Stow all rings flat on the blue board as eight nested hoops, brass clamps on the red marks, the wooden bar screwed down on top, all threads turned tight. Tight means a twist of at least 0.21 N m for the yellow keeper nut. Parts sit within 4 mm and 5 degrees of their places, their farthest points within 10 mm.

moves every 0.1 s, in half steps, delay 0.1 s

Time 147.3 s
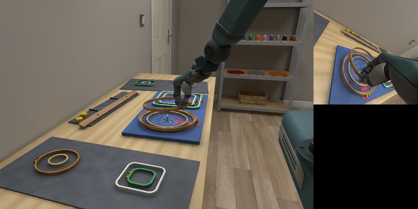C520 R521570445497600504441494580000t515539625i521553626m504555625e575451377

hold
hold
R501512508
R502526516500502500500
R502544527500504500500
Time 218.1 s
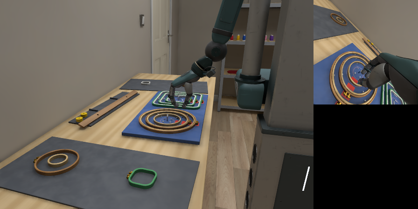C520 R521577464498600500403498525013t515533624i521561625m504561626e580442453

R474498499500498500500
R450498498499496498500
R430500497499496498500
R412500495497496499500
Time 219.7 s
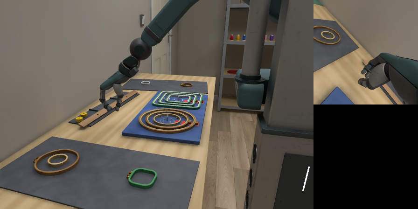C520 R457576453503600496401504513013t515533624i521561625m504561626e552464449

hold
hold
R500500500
B499500500
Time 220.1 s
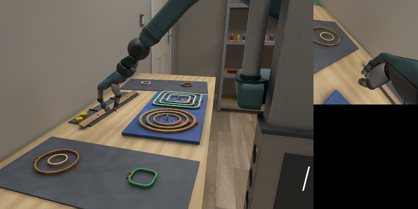C520 R456576453503600496401503513013t515533624i521561625m504561626e551465449

B493500500
B481500500
B468500500
B456500499
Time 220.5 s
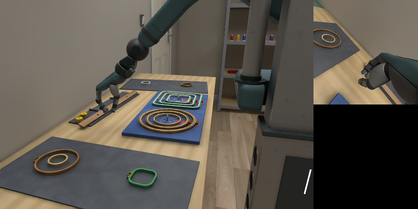C520 R455576448503600496401503514013t515533624i521561625m504561626e550465445

B447500499
B440500499
B437500500
B437500500
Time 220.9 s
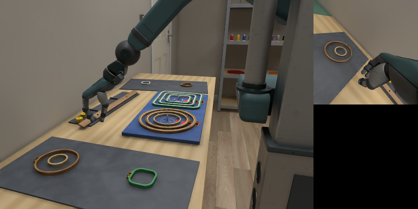C520 R449576426503600496401503514013t515533624i521561625m504561626e544465425

B440500499
B447500499
B456500500
B467500500
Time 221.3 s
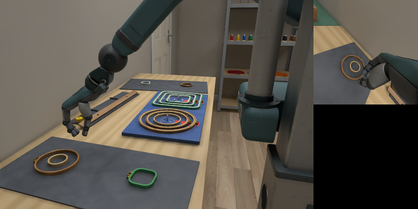C520 R442576402503600496401503514013t515533624i521561625m504561626e538465400

B480500500
hold
hold
hold
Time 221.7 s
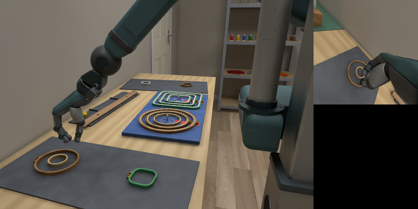C520 R440576395503600496401503514013t515533624i521561625m504561626e535465391

hold
hold
hold
hold
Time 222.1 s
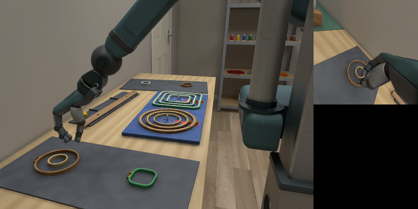C520 R440576395503600496401503514013t515533624i521561625m504561626e535465391

hold
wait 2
R500514500
R502532499501500502500
R501554502
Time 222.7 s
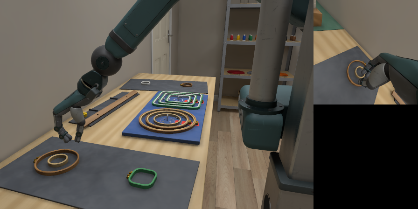C520 R441577395503600496401503514013t515533624i521561625m504561626e535466391

R503568501501498502500
R503566501501498504500
R502552499
R500534500501500504500
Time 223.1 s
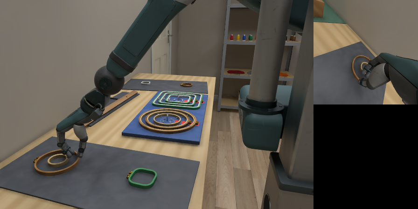C520 R441588396501600497401502513013t515533624i521561625m504561626e530473391

R500520500
R500510500
hold
Rt500505500i500496500m501495500
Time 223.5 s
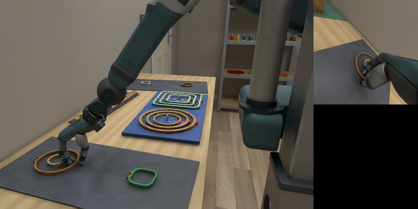C520 R441595396499600497401499513013t515533624i521561625m504561625e528476392

hold
Rt500506500m500494500
Rt500507499i500496500m500494499
Rt500507499i500496500m500494499
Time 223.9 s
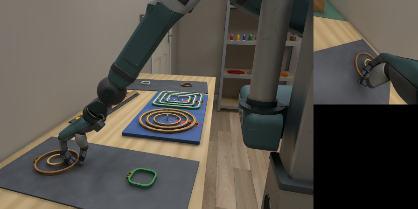C520 R441595396499600497401500513008t515534625i521558625m504557626e528476392

Rt500508499i500496500m500498500
Rt500503499i500495500m500501500
Rt500506498i500499499m500498499
Rt501512496i500495498m500495498
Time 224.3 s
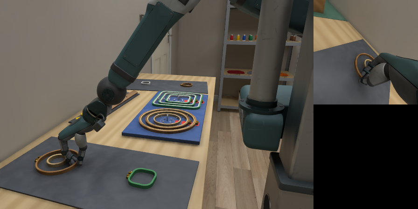C520 R441594395499600497401500513003t515536626i521554626m504554626e528476392

Rt502518494i499492496m500493497
Rt502519493i499491496
hold
hold
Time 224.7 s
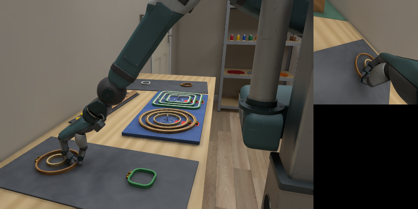C520 R441595395499600497401500513000t515538625i521553625m504553625e528476392

R501494502
R501484502
R500470500
R502458499
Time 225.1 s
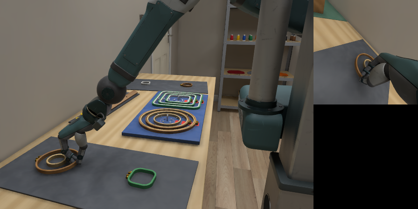C520 R441593396499600497401500513000t515538625i521554625m504553626e529475392

R500440500
R500426500
R500422500
R502430499
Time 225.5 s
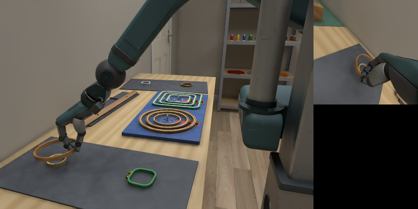C520 R441581396499600497401499513000t515539625i521554625m504553626e534468391

R500450500
R500468500t501517494m501493496
R500484500
hold
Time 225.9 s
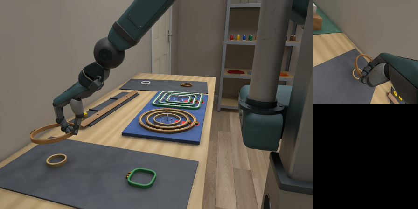C520 R441570396499600497401499513000t515539625i521554625m504553626e538462391

hold
hold
hold
R504500499505494496500
R506500500509484490500
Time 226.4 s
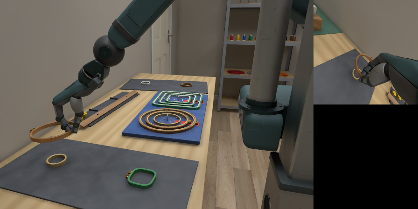C520 R441569396499600497401500513000t515539625i521554625m504553625e538461391

R511498502517472483500
R516498502522462479500
R519498504523458476500t500516494
R519496504521456477500
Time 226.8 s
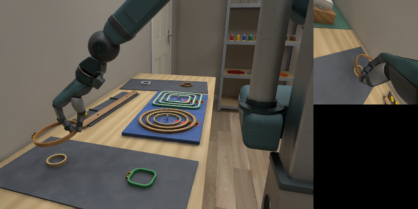C520 R443569397510599510401510494000t515539625i521554625m504553625e538462390

R521496505521454477500
R521494505518452476500
R522492507517452476500
R522490507515452477500
